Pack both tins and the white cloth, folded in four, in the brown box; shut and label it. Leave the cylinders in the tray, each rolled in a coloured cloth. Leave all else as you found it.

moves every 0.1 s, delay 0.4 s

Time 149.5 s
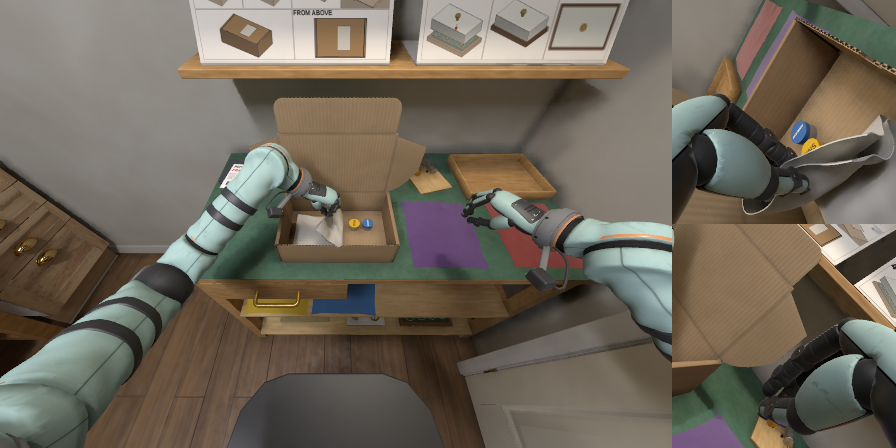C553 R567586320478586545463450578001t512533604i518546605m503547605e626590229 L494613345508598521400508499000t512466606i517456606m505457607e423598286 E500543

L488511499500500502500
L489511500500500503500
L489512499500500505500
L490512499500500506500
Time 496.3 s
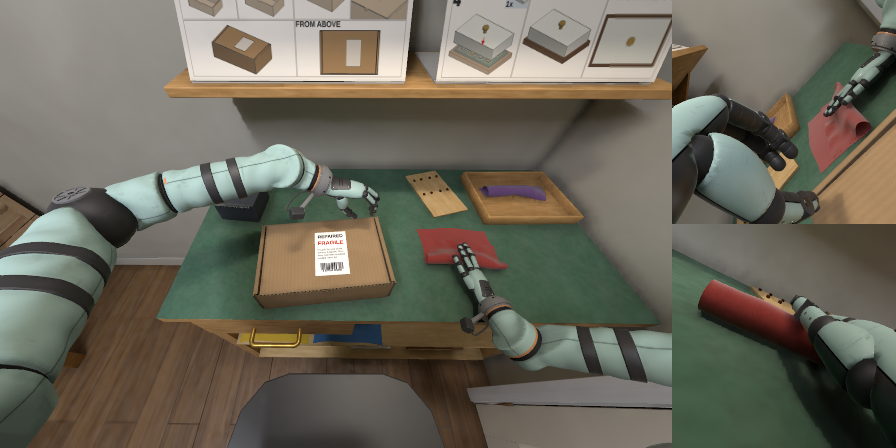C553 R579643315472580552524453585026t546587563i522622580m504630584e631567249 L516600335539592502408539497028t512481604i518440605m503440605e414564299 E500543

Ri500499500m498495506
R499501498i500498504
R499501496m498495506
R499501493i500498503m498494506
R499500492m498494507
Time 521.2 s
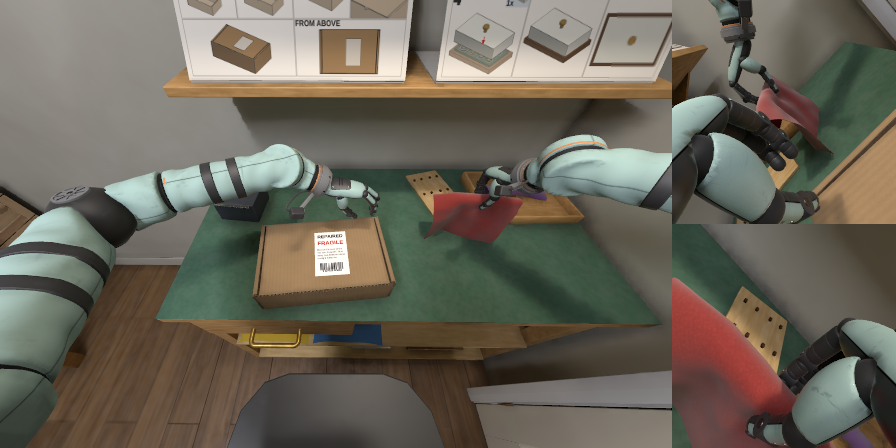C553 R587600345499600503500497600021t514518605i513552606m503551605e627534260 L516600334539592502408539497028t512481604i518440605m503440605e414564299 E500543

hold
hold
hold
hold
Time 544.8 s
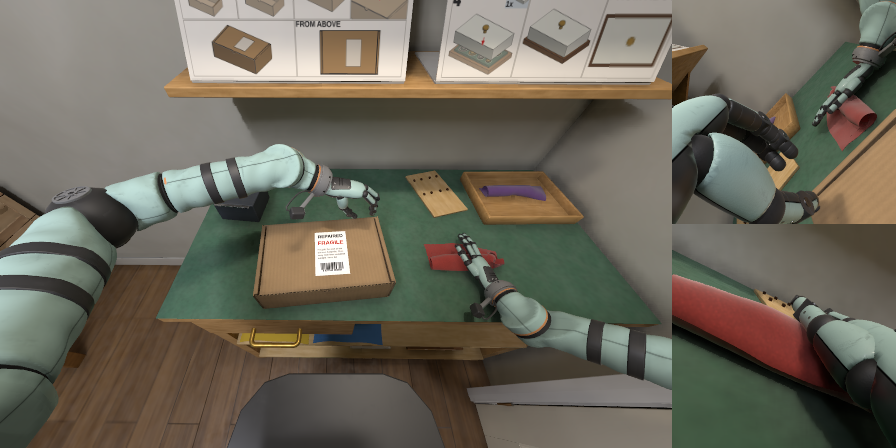C553 R583643324467580549517453587025t546587563i523621581m504628586e632573240 L516600335539592502408539497028t512481604i518440605m503440605e414564300 E500543

R499504506m500500499
R500501508t499500501m500500499
R500502507
R500502507
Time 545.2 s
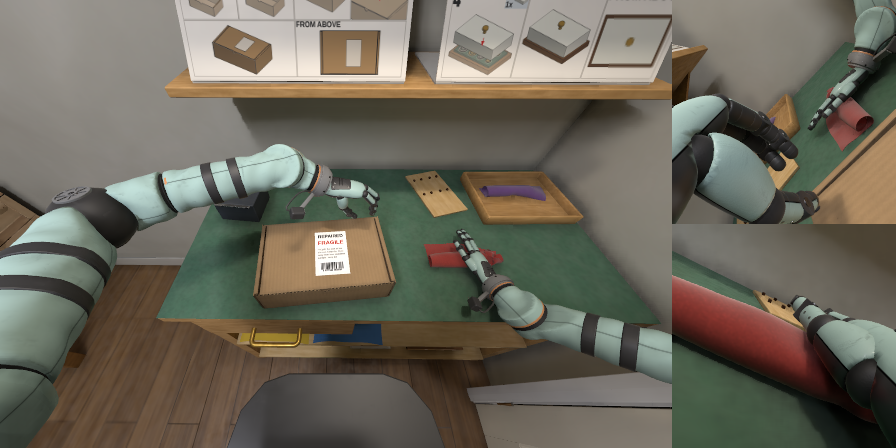C553 R583643327467581549517454587025t547587562i523621581m503628586e632574242 L516600335539592502408539497028t512481604i518440605m503440605e415564300 E500543

R500502507t499500501
R500502508
R499502508
R499502508t497501500
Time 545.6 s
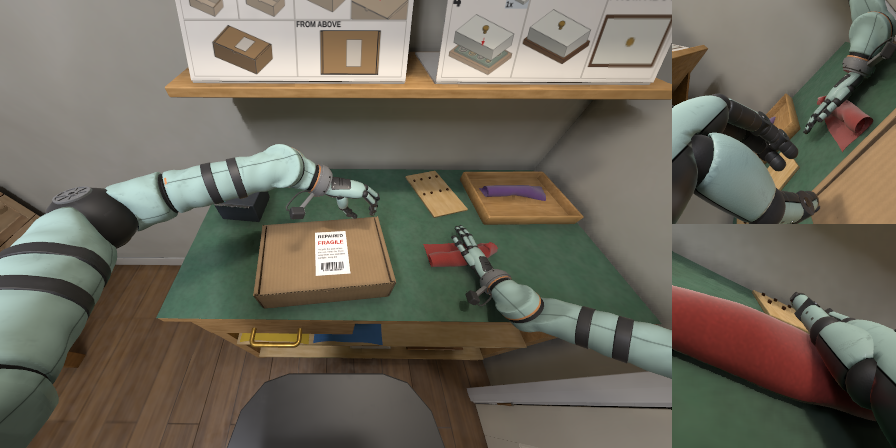C553 R583642331467580549517454587025t548587562i523621581m503628586e631574244 L516600335539592502408539497028t512481604i518440605m503440605e415564300 E500543

R500502508
R500502508
R500501507
R500501507
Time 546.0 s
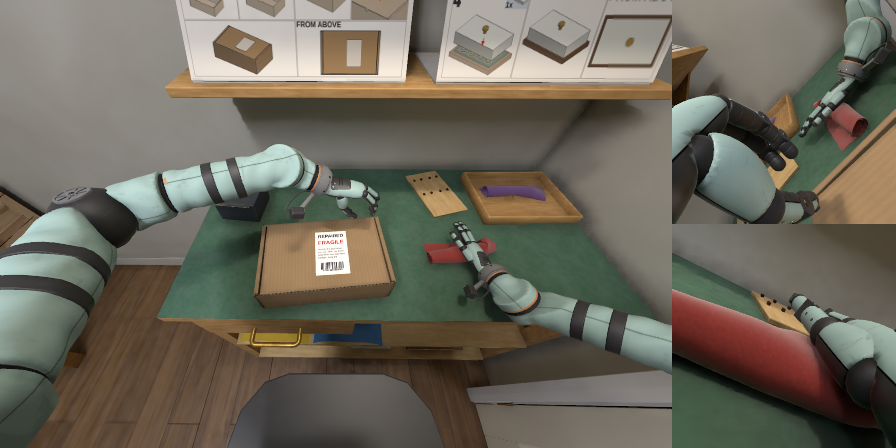C553 R583642334467581549517454587025t548587563i523621581m503628585e631575246 L516600335539592502408539497028t512481604i518440605m503440605e415564300 E500543

R499501507
R499501507
R500501507t501500500
R500501507
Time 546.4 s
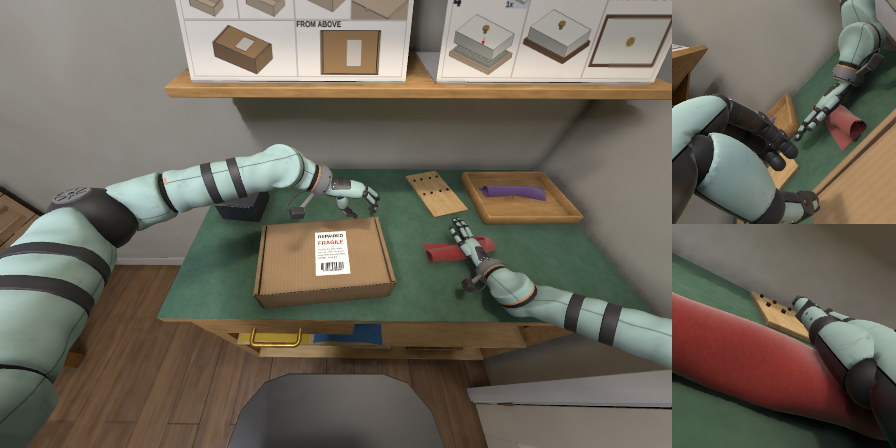C553 R583642337467581549517454587024t545588563i523621581m503628585e630575247 L516600335539592502408539497028t512481604i518440605m503440605e415564300 E500543

R500501508
R499501508
R499501507t500499500
R500501507
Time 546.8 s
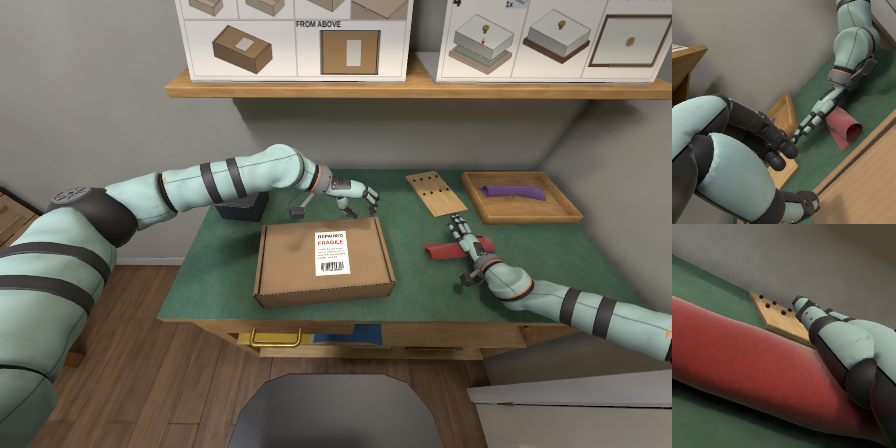C553 R583642340467581549517454587025t546587563i523621581m503628585e629576249 L516600335539592502408539497028t512481604i518440605m503440605e415564300 E500543

R500501508t499500500
R499500507
hold
R500501501
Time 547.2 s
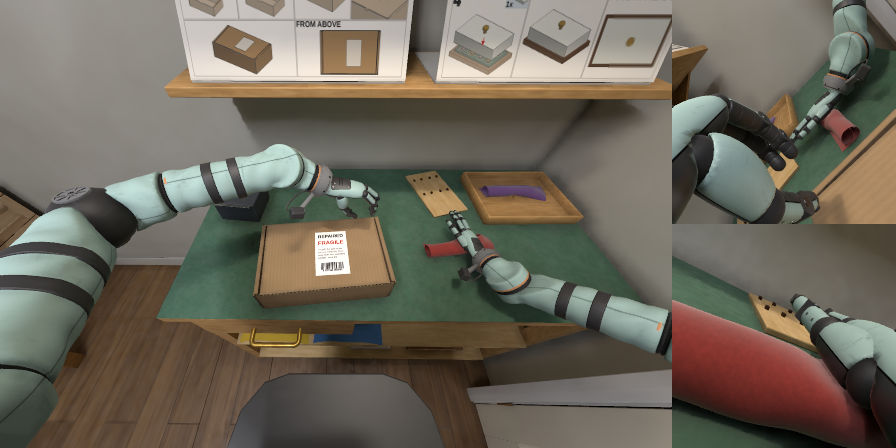C553 R583641344467581549517454587025t547587562i523621581m503628585e628577251 L516600335539592502408539497028t512481604i518440605m503440605e414564300 E500543

hold
hold
R499496500
R499490499
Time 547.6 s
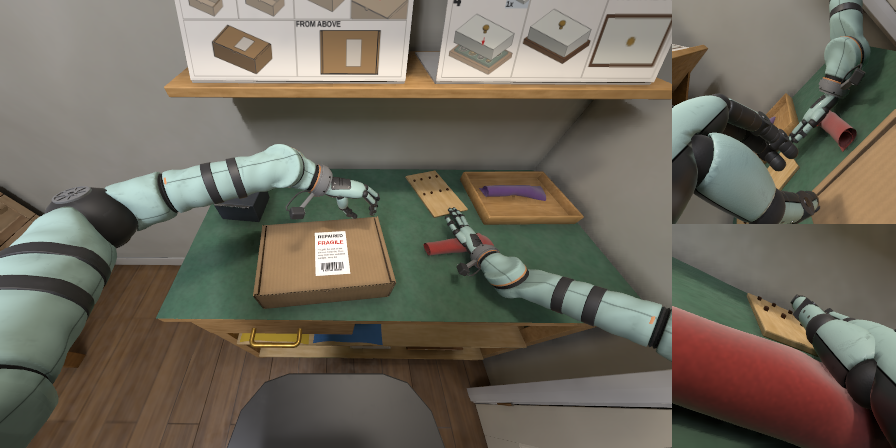C553 R583641346467581549517454587025t546587562i523621581m503628585e628577252 L516600335539592502408539497028t512481604i518440605m503440605e414564299 E500543

R500482497499499498500
R501477493497499496500t501500500
R502477490495498494500
R502479488493497492500
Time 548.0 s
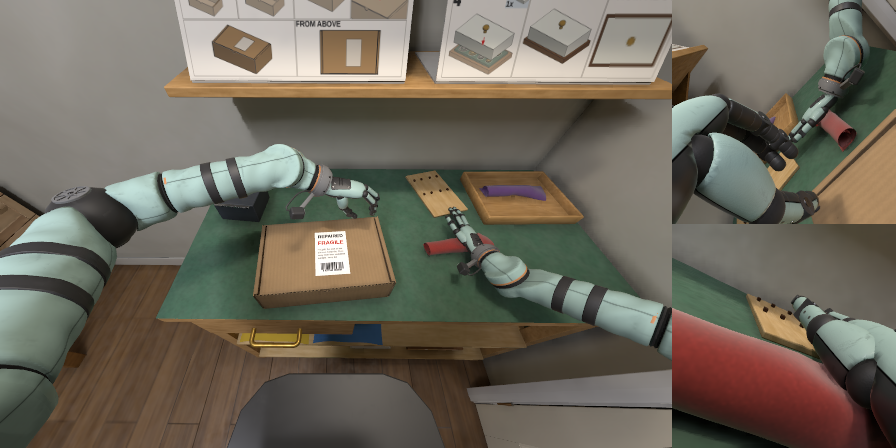C553 R583640346466581549517454587025t546587563i523621581m503628585e628576252 L516600335539592501408539497028t512481604i518440605m503440605e414564299 E500543

R503481488491497491500
R504483489490497490500
R504484490490497490500
R503486491489498491500
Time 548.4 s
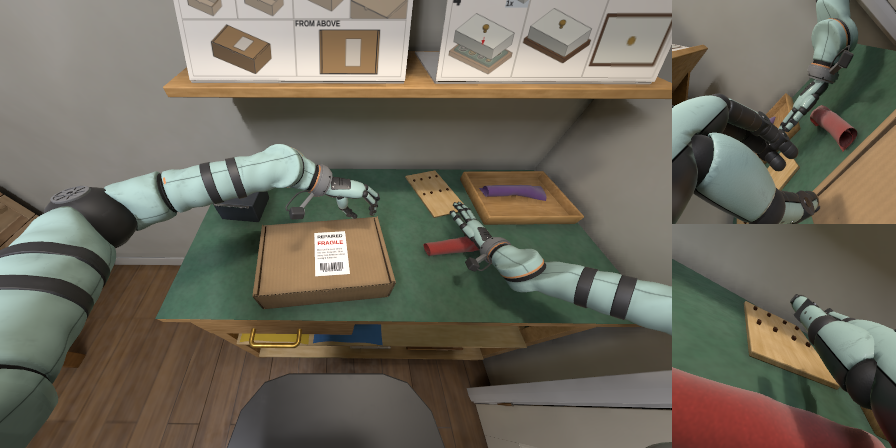C553 R584631342473587542511460591025t547587563i523621581m503628585e631563252 L516600335539592502408539497028t512481604i518440605m503440605e414564299 E500543

R502487492489498492500
R502488493489497492500
R502488494489497492500
R502489494490498493500
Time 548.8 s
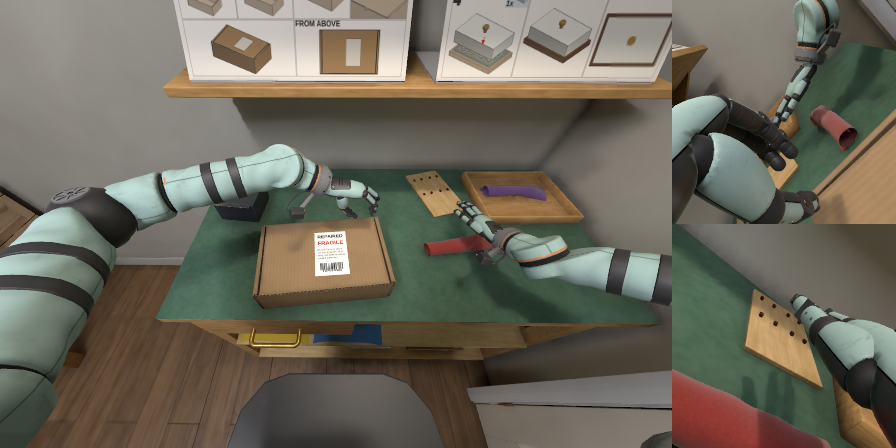C553 R586625337485595527502473596025t547587563i523621581m503628585e631549254 L516600335539592502408539497028t512481604i518440605m503440605e414564299 E500543

R501492495492499494500
R500494496495499496500e496492506
R499496498497499498500
hold
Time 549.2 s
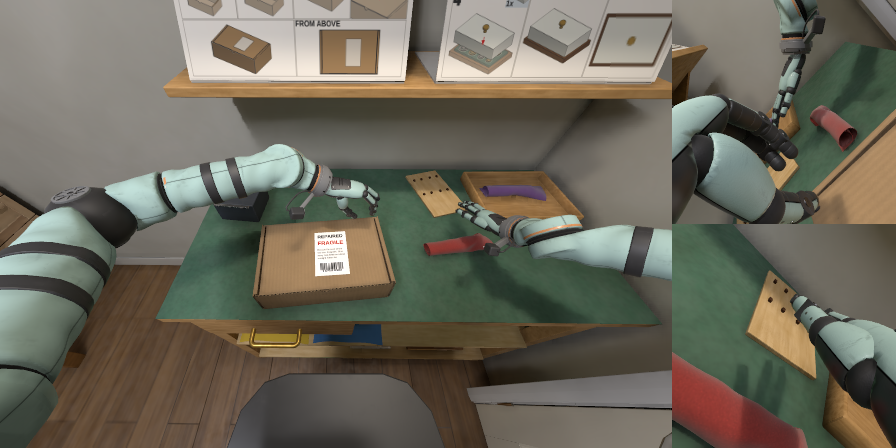C553 R588621334495599511496489599025t547587563i523621581m503628585e630541255 L516600335539592502408539497028t512481604i518440605m503440605e414564299 E500543

hold
hold
hold
hold
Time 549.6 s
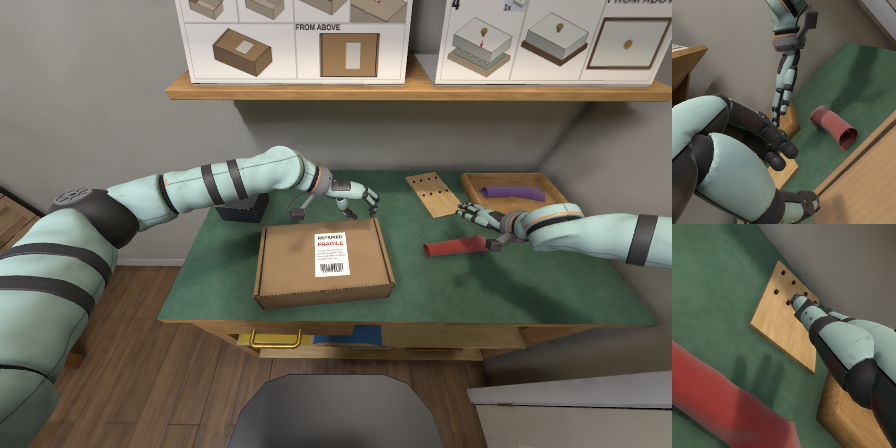C552 R588620334499600506495494600025t547587563i523621581m503628585e629539257 L516601335539592502408539497028t512481604i518440605m503440605e414564299 E500543

Rt502499501i500498502
Rt515484510i498492509m500495506
Rt518460525i497481517m500483514
Rt501435537i496474519m500475516
Rt465421535i497479514m500468514
Rt454435521i498484508m500476508
hold
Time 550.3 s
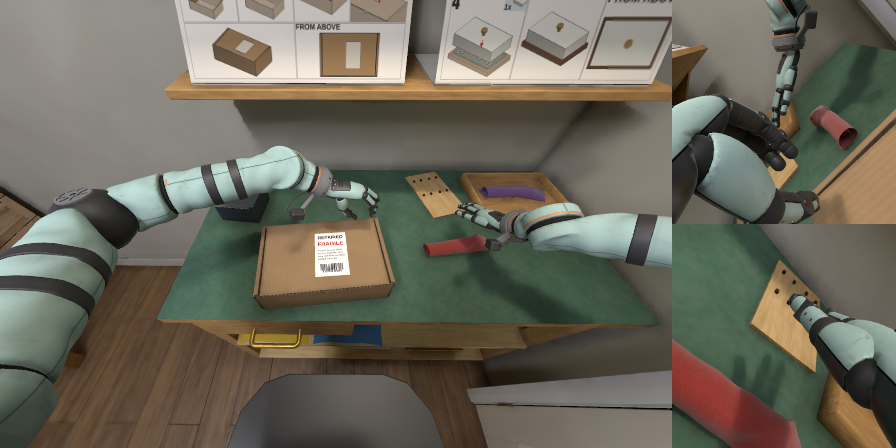C553 R588620334499600506495494600028t554581567i522617586m503626588e629539257 L516601335539592502408539497028t512481604i518440605m503440605e414564299 E500543

Rt481480498m500494501
Rt490492498
Rt493496499
hold
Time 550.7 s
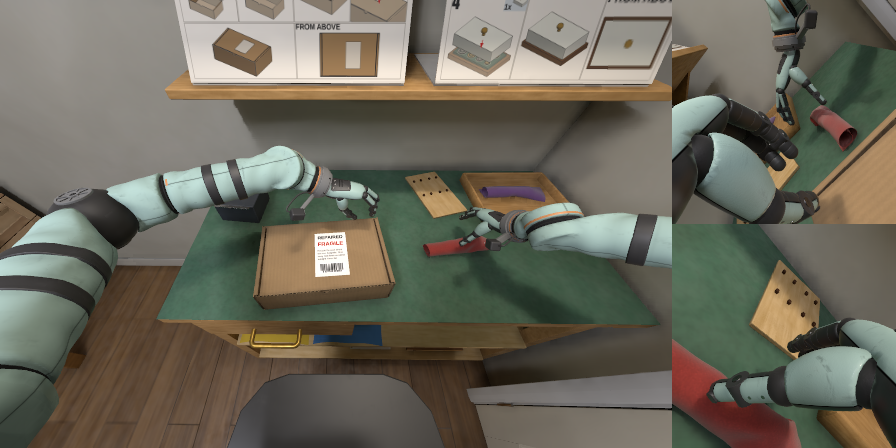C553 R588620334499600506495494600078t529502606i518592603m503593605e629539257 L516601335539592502408539497028t512481604i518440605m503440605e414564299 E500543

R499499499t497502500i500496501
R499501499499498500500t499508502i500493502m500496500
R499503500499497499500t500506501i500494501m500498500
R499505500499496499500t500506501i500494501m500495500
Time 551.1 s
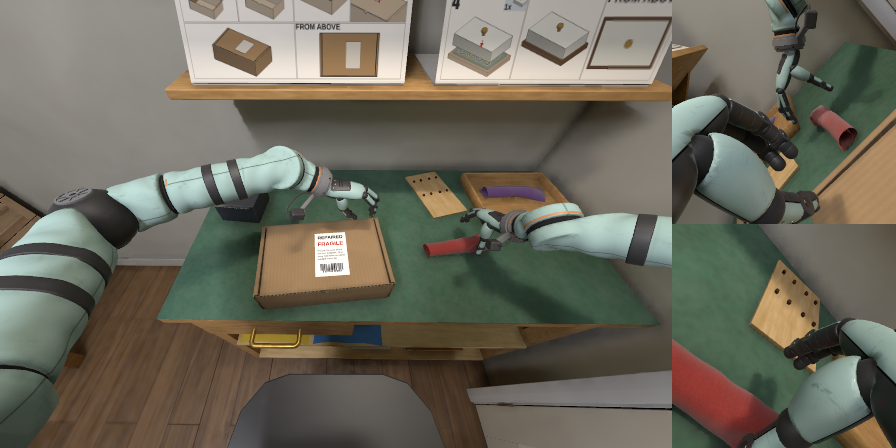C553 R588620334499600506495494600081t514490604i518589604m503590605e629539257 L516601335539592502408539497028t512481604i518440605m503440605e414564299 E500543

R498506500498496499500t500504500i500495500m500491500
R498507500498496500500t500504500i500495500m500489500
R499508500499497500500t500503500m500489500
R499508499t500504500i500496500m500495500
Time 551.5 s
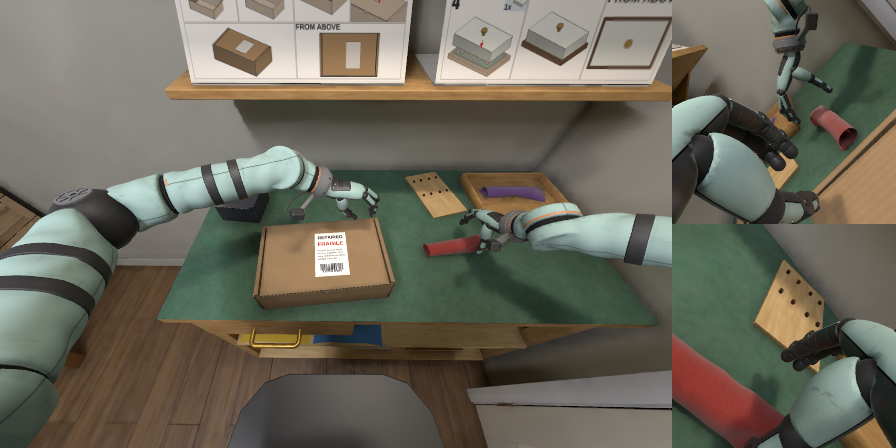C553 R588622334500600505492495600076t513496605i518583605m503587605e629540258 L516601335539592502408539497028t512481604i518440605m503440605e414564299 E500543

R499509499t500504500i500496500m500495500
R499510499i500496500
R499509500t500504500i500496500
R499508499t500504500
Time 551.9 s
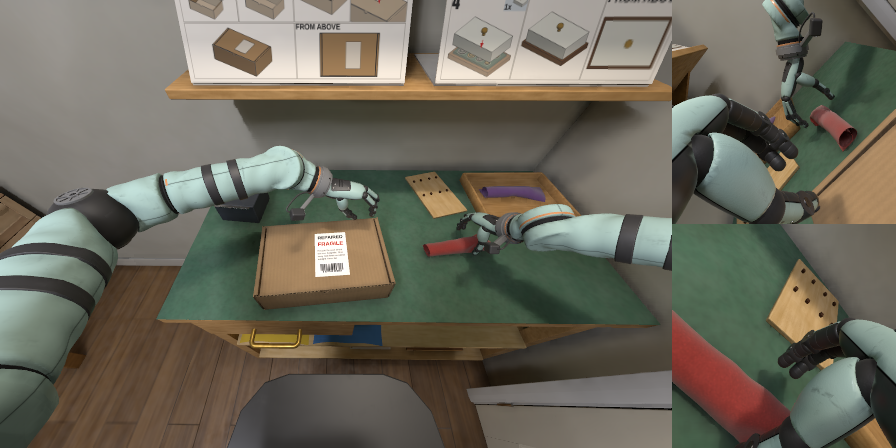C553 R588626334500600502486498599064t513500605i518577605m504576605e628542260 L516601335539592502408539497028t512481604i518440605m503440605e414564299 E500543

R499506499t500501500i500499500m500499500
R499504499t500508500i500495500m500496500
R499502499t500501500i500499500m500499500
Rt500504500i500497500m500498500
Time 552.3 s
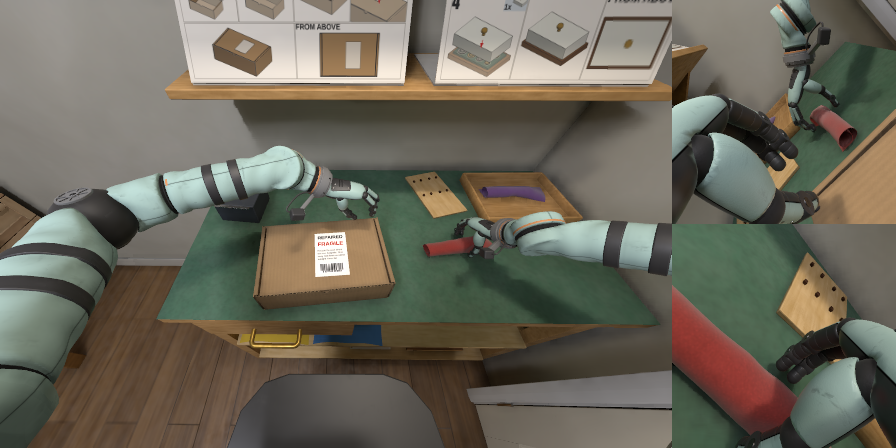C553 R588631334500600502486498599055t513504605i518573605m504572605e628545261 L516601335539592502408539497028t512481604i518440605m503440605e414564299 E500543

Rt500498500i500502500m500502500
hold
hold
Rt500503500i500495500m500495500
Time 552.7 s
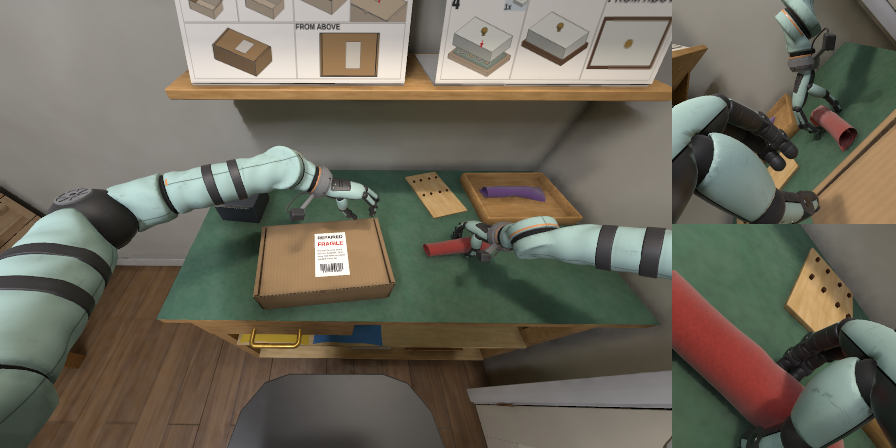C553 R588633334500600502486498599048t513509605i518570606m504570605e628546262 L516601335539592502408539497028t512481604i518440605m503440605e414564299 E500543

Ri500496500m500495500
Ri500495500m500495500
Rt500504500i500495500m500495500
Rt500504500i500495500m500495500
Ri500494500m500495500
Rt500504500i500494500m500495500
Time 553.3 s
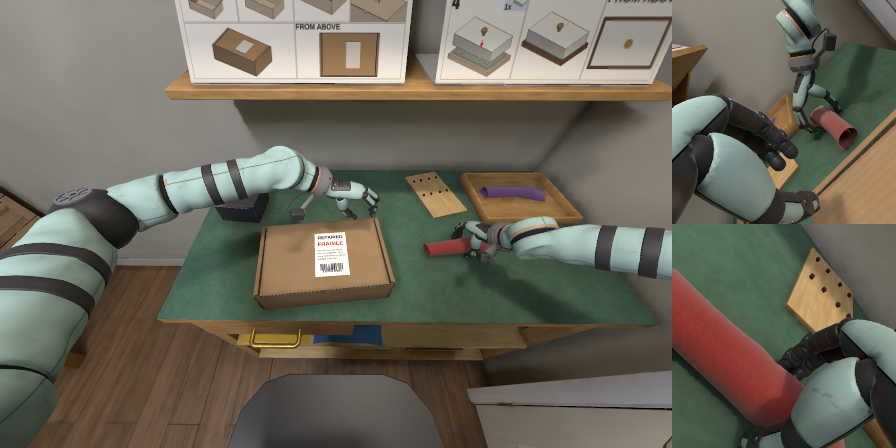C553 R588633334500600502486498599045t513510605i518567606m504567605e628546262 L516601335539592502408539497028t512481604i518440605m503440605e414564299 E500543

Rt499504500i500494500m500495500
Rt499505500i500494500m500495500
Rt500505500i500494500m500495500
Rt500506500i500494500m500495500
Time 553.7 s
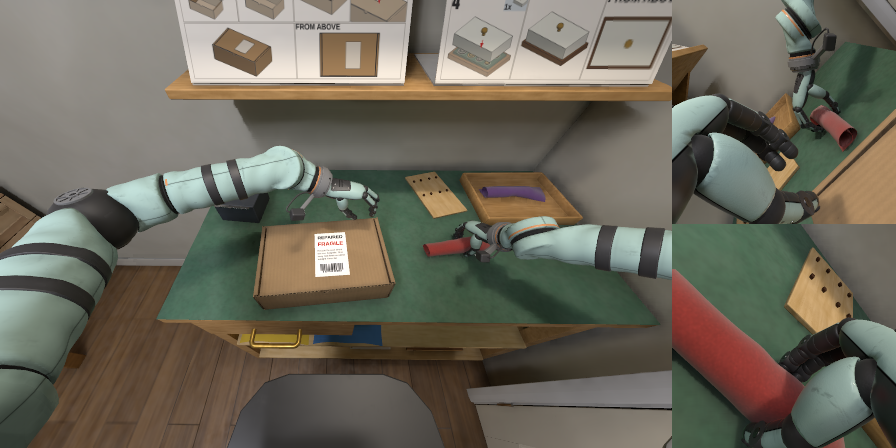C553 R588633334500600502486498599035t513514605i518561606m504562605e628546262 L516601335539592502408539497028t512481604i518440605m503440605e414564299 E500543

Rt500507500i500493500m500495500
Rt500507499i500492499m500494499
Rt500503499i500491499m500494499
Ri500495499m500493499
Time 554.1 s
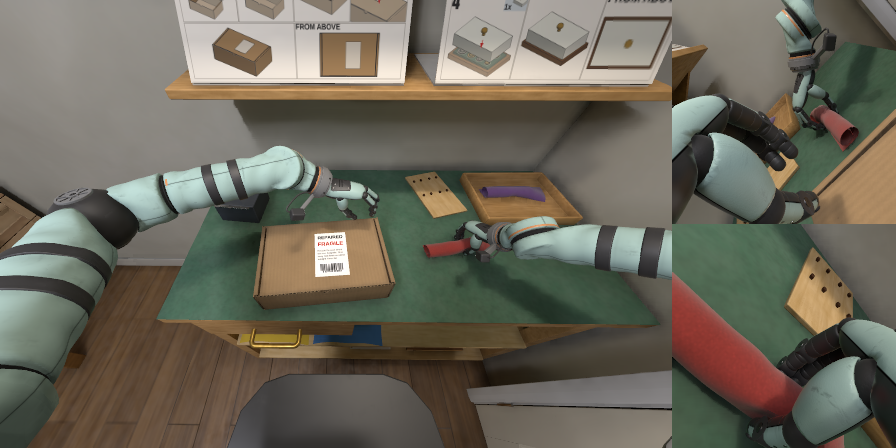C553 R588633334500600502486498599025t513518605i518555606m504556605e628546262 L516601335539592502408539497028t512481604i518440605m503440605e414564299 E500543

hold
Rm500494499
Rt500505499m500493499
Rm500493499
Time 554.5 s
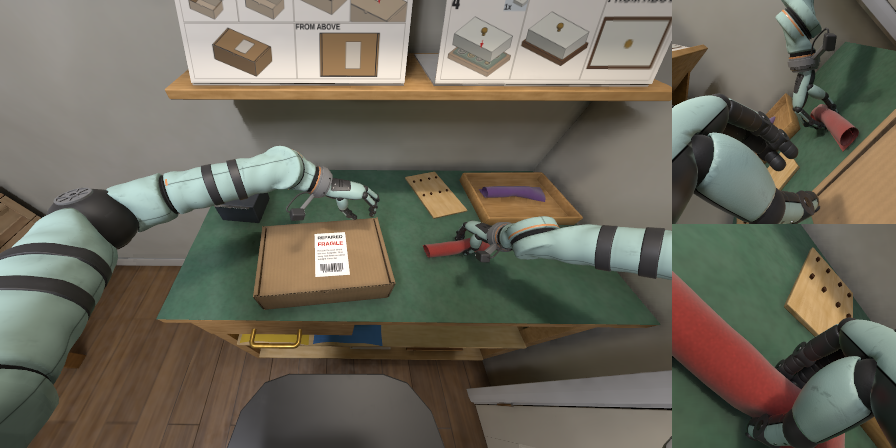C553 R588633334500600502486498599024t513516605i518552607m504553606e628546262 L516601335539592502408539497028t512481604i518440605m503440605e414564299 E500543

Rt500506499i499495498m500497498
Rt500515497i499490497m500495497
Rt501525494i499484494m500492495
Rt502531491i499481492m501490495
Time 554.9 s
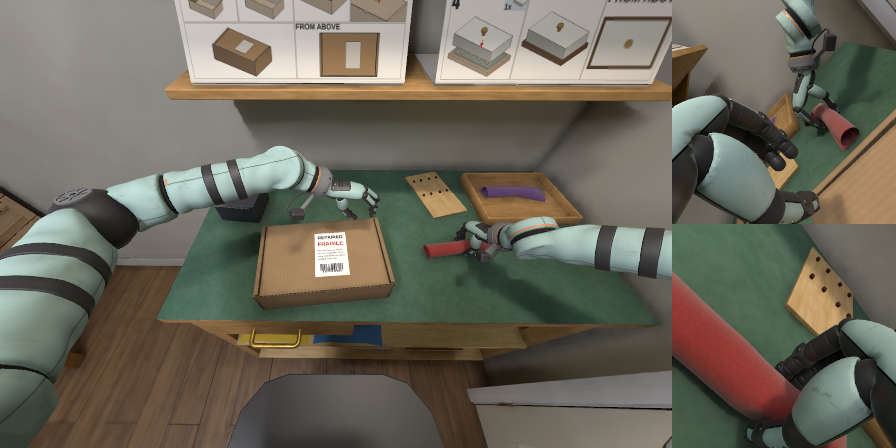C553 R588633334500600502486498599023t513515605i518551606m503550607e628546262 L516601335539592502408539497028t512481604i518440605m503440605e414564299 E500543

Rt502529491
hold
hold
hold
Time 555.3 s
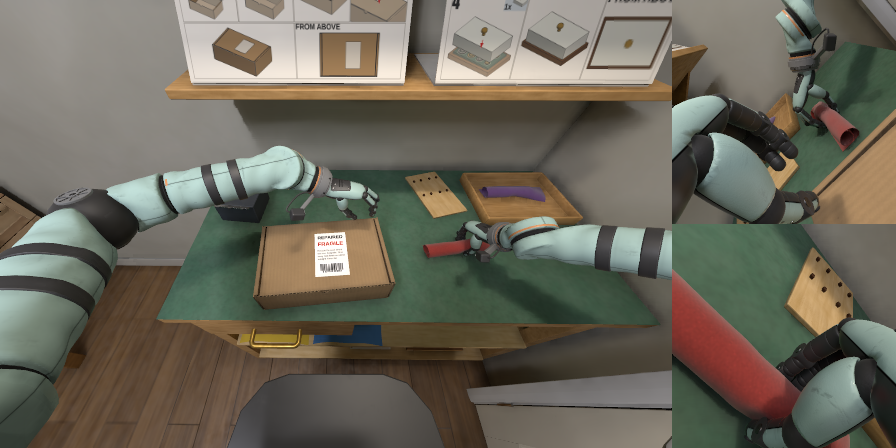C553 R588633334500600502486498599019t513517605i518549606m503549605e628546262 L516601335539592502408539497028t512481604i518440605m503440605e414564299 E500543

Rt504521494i495486495m500493497
Rt503513497i495490497m499495498
Rt503511498i496492498m499496499
Ri498490497m500496499
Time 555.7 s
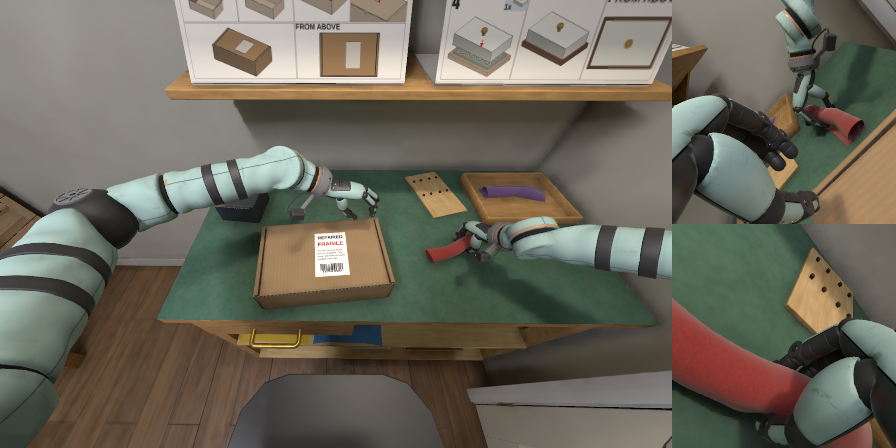C553 R588633334500600502487498599012t510523604i522547605m504547605e628546262 L516601335539592502408539497028t512481604i518440605m503440605e414564299 E500543

hold
Rt503513497m500496498
Rt503514497
hold
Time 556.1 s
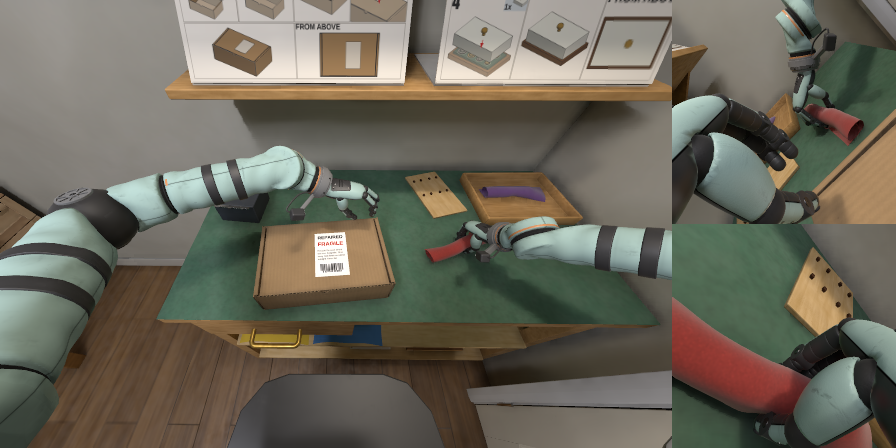C553 R588633334500600502487498599014t511521604i518548606m503546605e628546262 L516601335539592502408539497028t512481604i518440605m503440605e414564299 E500543

hold
hold
Rt502511498i499495498m501500499
R500498499500499500500t502506500i499503499m500506500
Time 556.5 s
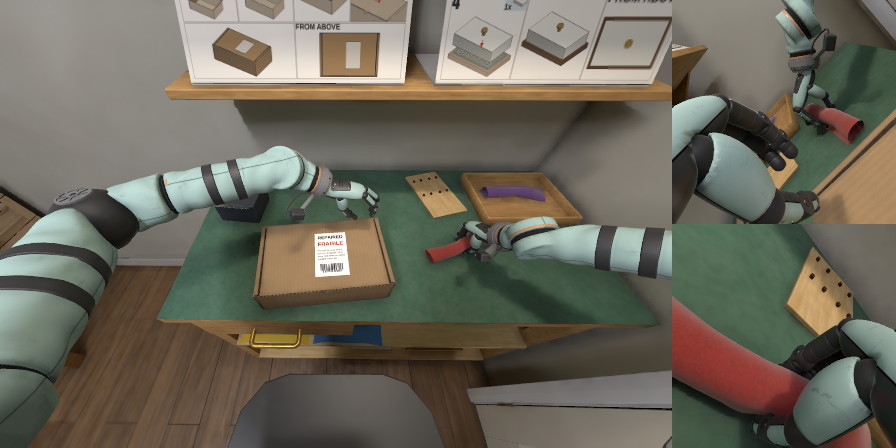C553 R588633334500600502486498599014t511520604i518548606m503546605e628546262 L516601335539592502408539497028t512481604i518440605m503440605e414564299 E500543

R500498499500498500500t502504500i500506499m500508500
R499498499500497499500t502503500i499507499m500509500
R499497499500497499500i500506499m500508500
R499497499500496500500t501499500i499506500m500507500
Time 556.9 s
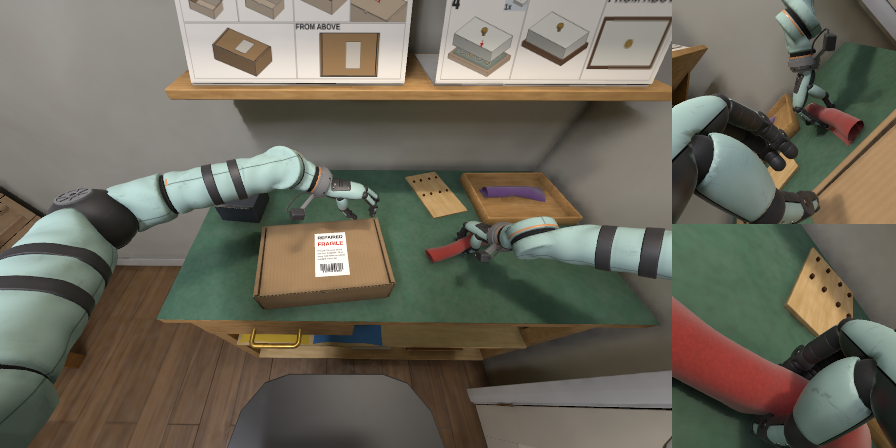C553 R588633334500600502486498599015t511521604i518549606m503548605e628546262 L516601335539592502408539497028t512481604i518440605m503440605e414564299 E500543

R499497498500496500500i500505500m500505500
R499497497500495500500t501496500i500506500
R499497498500495500500i500502500
R499496498500495500500t500494499i500502500m500502500
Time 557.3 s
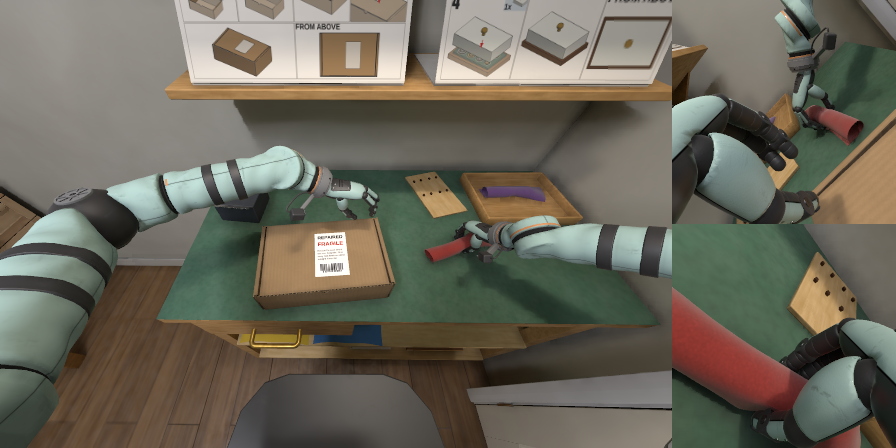C553 R588633334500600502481498598022t513523605i518557605m503558605e628545262 L516601335539592502408539497028t512481604i518440605m503440605e414564299 E500543

R499496498500494500500t499496500m500501500
R499497498500494500500t499496500i500502500m500502500
R499498498500495500500
R499498498500496500500
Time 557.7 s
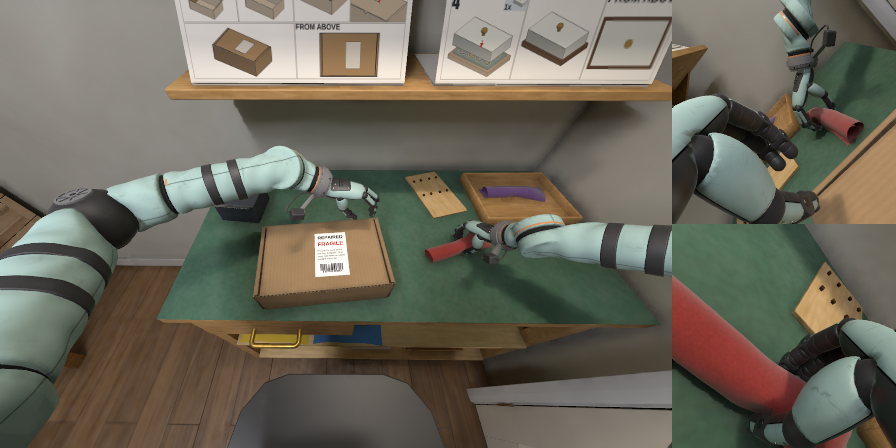C553 R588632334500600502473498596030t513519605i518562605m503561605e628544262 L516601335539592502408539497028t512481604i518440605m503440605e414564299 E500543

Rm500501500
hold
hold
hold
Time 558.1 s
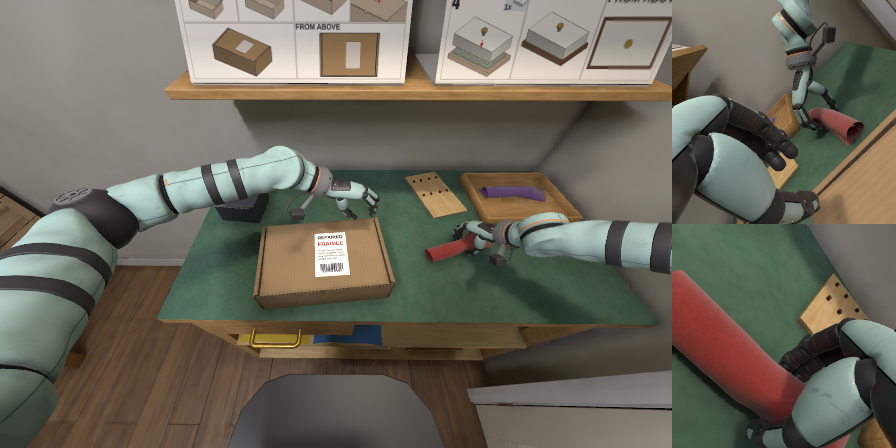C553 R588632333499600502466498594036t513515605i518564605m503563605e627542262 L516601335539592502408539497028t512481604i518440605m503440605e414564299 E500543

hold
hold
R499499499
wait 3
Rt500502500i500499500m500498500
Rt500505500i500496500m500495500
Rt500505500
Rt500505500i500496500m500495500
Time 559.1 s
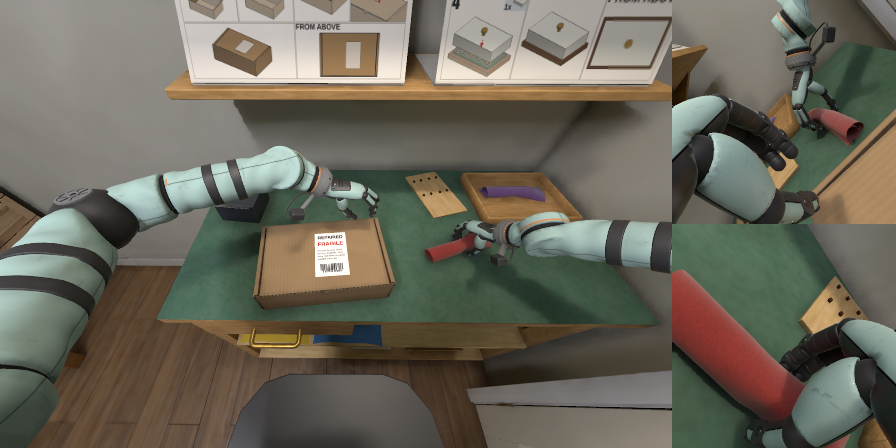C553 R588632333499600502466498594036t513515605i518564605m503564605e627542262 L516601335539592502408539497028t512481604i518440605m503440605e414564299 E500543

Rt500505500i500496500m500495500
Ri500496500m500495500
Rt500505500i500495500m500494500
Rt500506499i500495500m500494499
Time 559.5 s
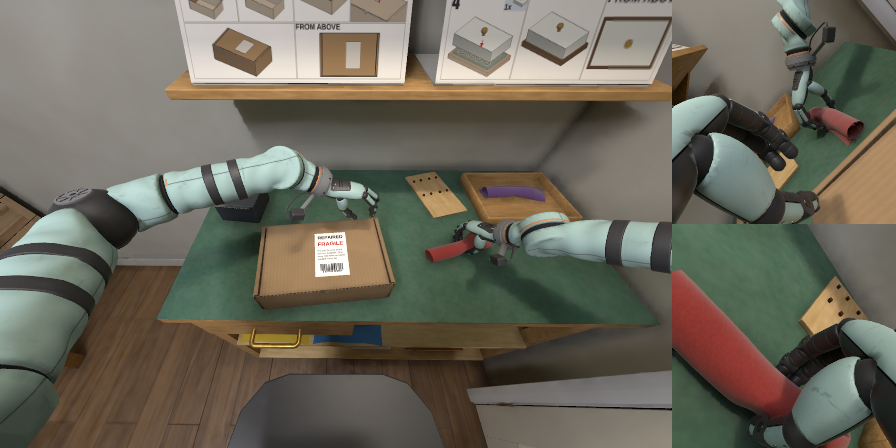C553 R588632333499600502466498594028t513519605i518560605m503559605e627542262 L516601335539592502408539497028t512481604i518440605m503440605e414564299 E500543

Rt500502499i500494500m500493499
Ri500493500m500497499
R499499498i500492499
Rt500503499i500492499
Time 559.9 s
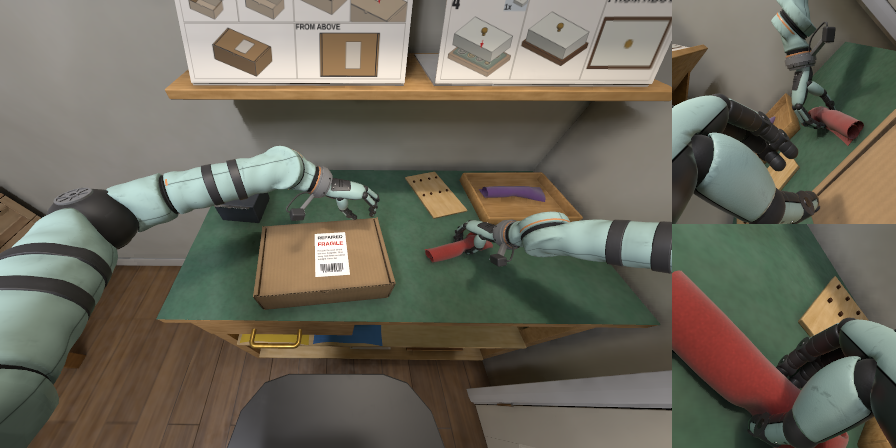C553 R588632334499600502466498594026t513519605i518558606m503557606e627542262 L516601335539592502408539497028t512481604i518440605m503440605e414564299 E500543

Rt501510498i500492497m501495498
Rt502520495i499487495m501493497
Rt503529491i499482493m501490496
hold
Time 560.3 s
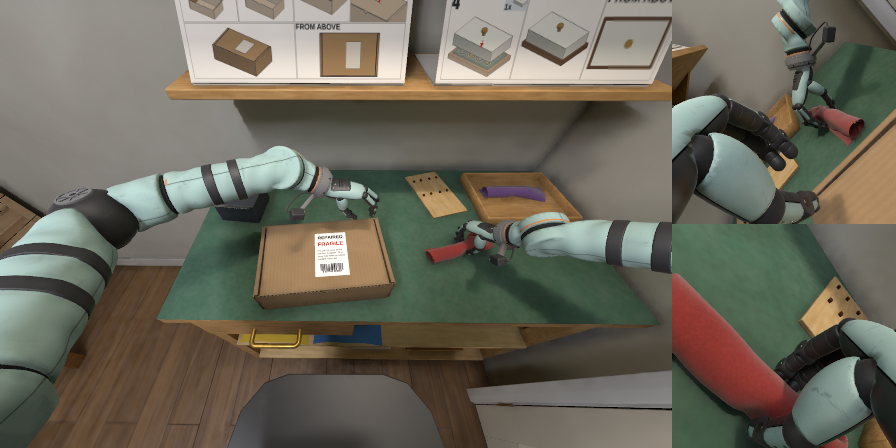C553 R588632333499600502466498594026t512517605i518555606m503555606e627542262 L516601335539592502408539497028t512481604i518440605m503440605e414564299 E500543

hold
hold
hold
Rt503529491
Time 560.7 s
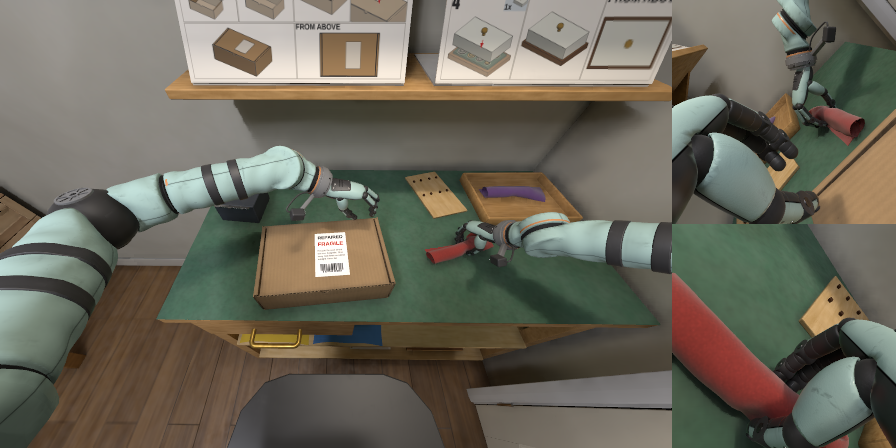C553 R588632333499600502466498594024t512517605i518554605m504554605e627542262 L516601335539592502408539497028t512481604i518440605m503440605e414564299 E500543

hold
Ri498483494m500490497
hold
Ri499482493m500489496
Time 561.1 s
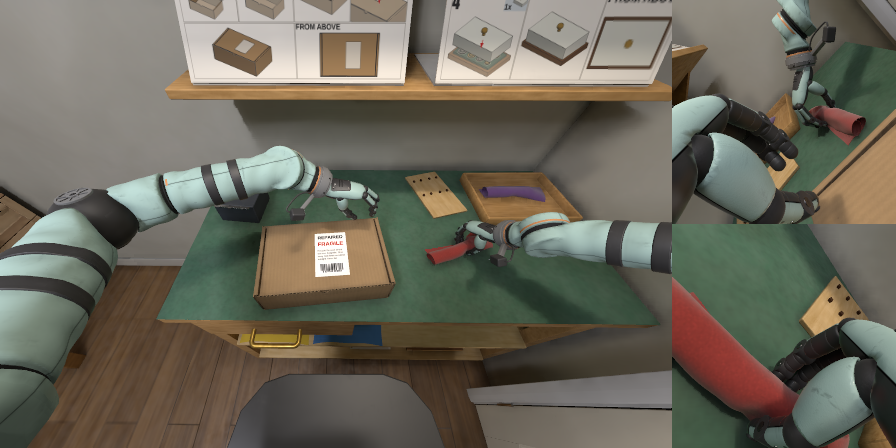C553 R588632333499600502466498594024t512517605i518553605m504554605e627542262 L516601335539592502408539497028t512481604i518440605m503440605e414564299 E500543

hold
Rt503530491
hold
hold
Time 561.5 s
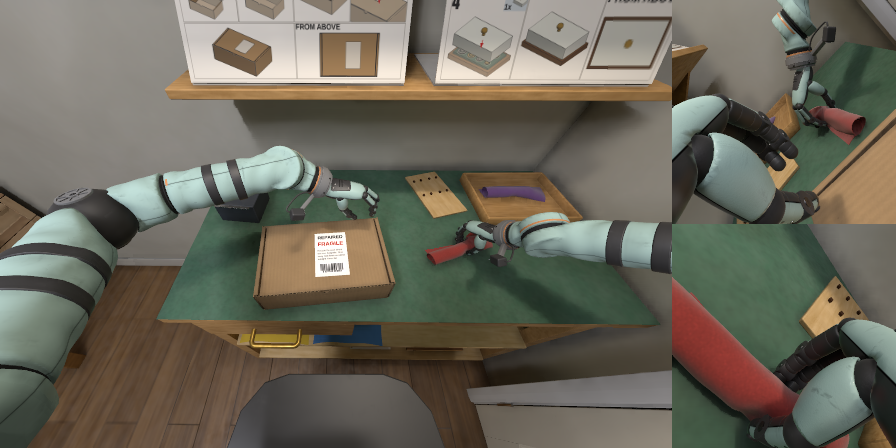C553 R588632333499600502466498594024t512517605i517553606m504554606e627542262 L516601335539592502408539497028t512481604i518440605m503440605e414564299 E500543

hold
hold
hold
Rt503531490
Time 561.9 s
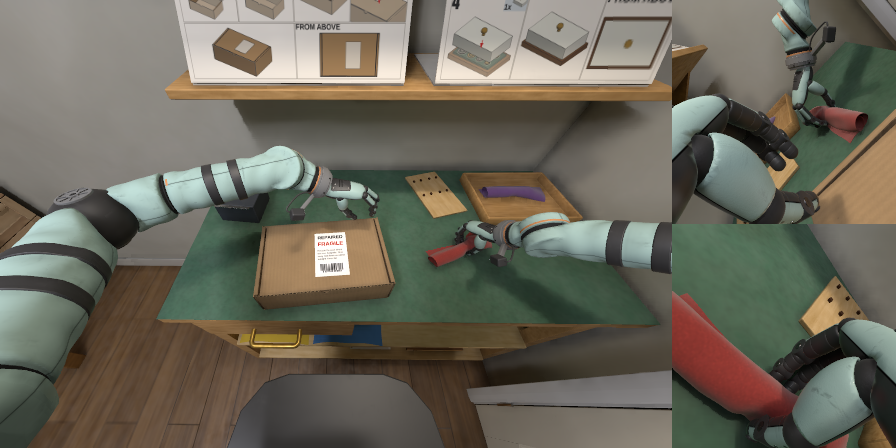C553 R588632333499600502466498594024t512517605i519552605m504554606e627542262 L516601335539592502408539497028t512481604i518440605m503440605e414564299 E500543

hold
Rt503528492i497486495m500490496
Rt503530490i497485494m500489496
Rt503524494i498488496m500491497
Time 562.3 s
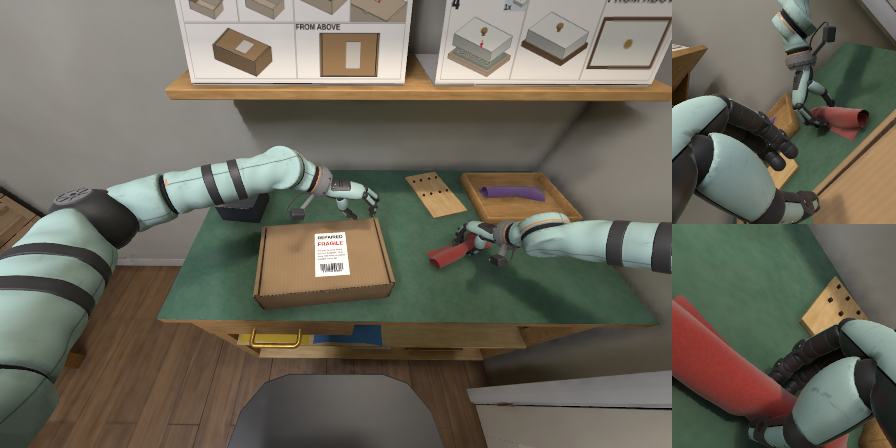C553 R588632333499600502466498594024t512516605i519551605m504554606e627542262 L516601335539592502408539497028t512481604i518440605m503440605e414564299 E500543

Rt502520495i500490497m500493497
Rt502522495i500489497m500492497
hold
Rt502523494i500488496
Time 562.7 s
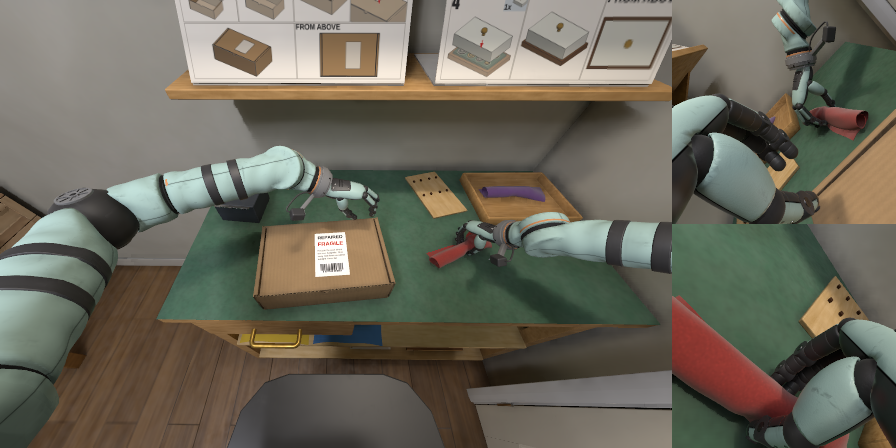C553 R588632333499600502466498594024t512516605i517552605m503554606e627542262 L516601335539592502408539497028t512481604i518440605m503440605e414564299 E500543

Ri500487496
Rt502526493i500486495m501491497
hold
hold
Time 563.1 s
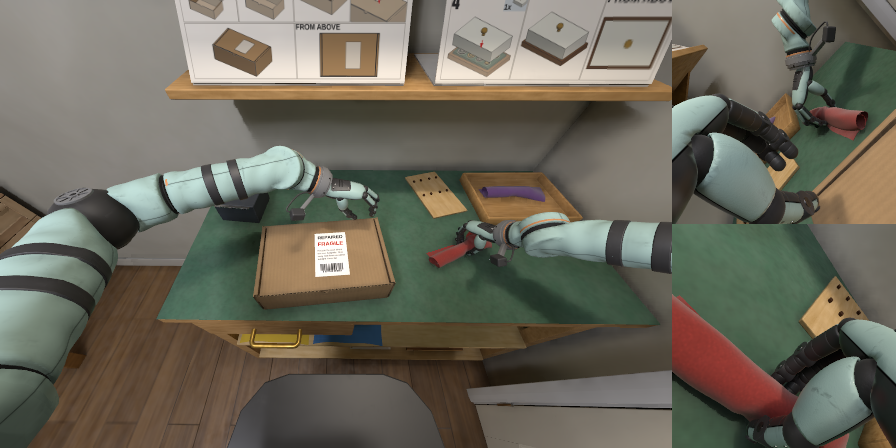C553 R588632333499600502466498594024t512516605i517552606m503554606e627542262 L516601335539592502408539497028t512481604i518440605m503440605e414564299 E500543

hold
Rt502528492i499485494m500490496
hold
Rt503529491i498484494
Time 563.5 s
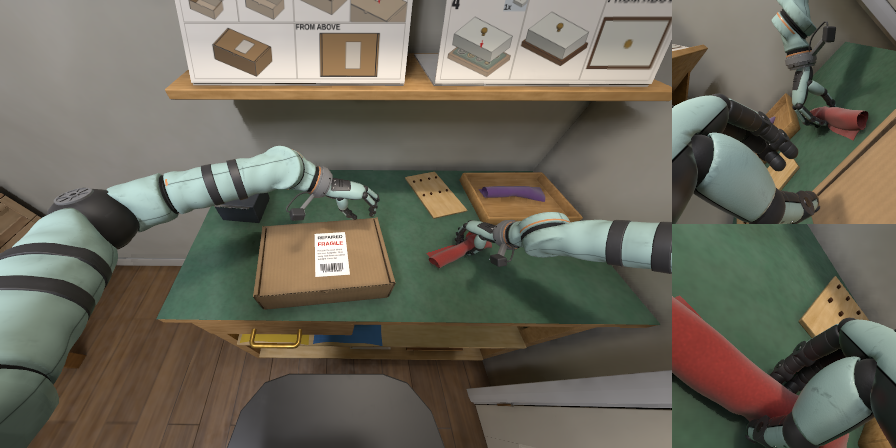C553 R588632333499600502466498594024t512516605i518552606m503554606e627542262 L516601335539592502408539497028t512481604i518440605m503440605e414564299 E500543

Rt503531491m501489496
Rt503532490i498483494
Ri500483493m501489495
Rt503532490i500482493
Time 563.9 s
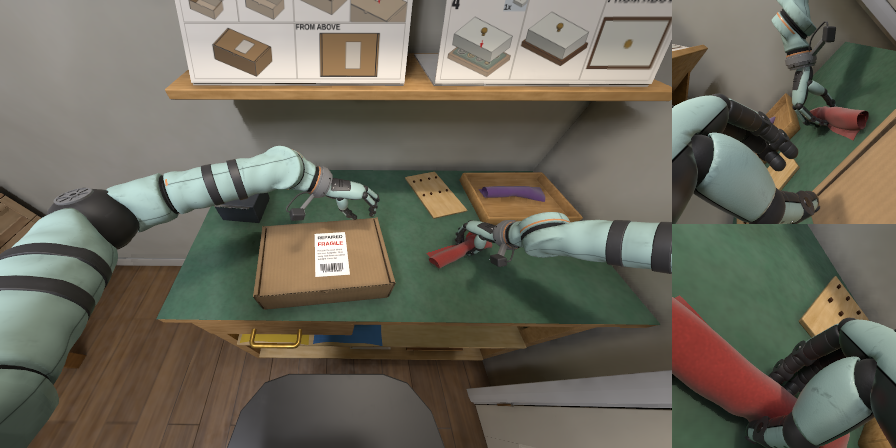C553 R588632333499600502466498594024t512515605i519551605m503553606e627542262 L516601335539592502408539497028t512481604i518440605m503440605e414564299 E500543

hold
hold
hold
hold
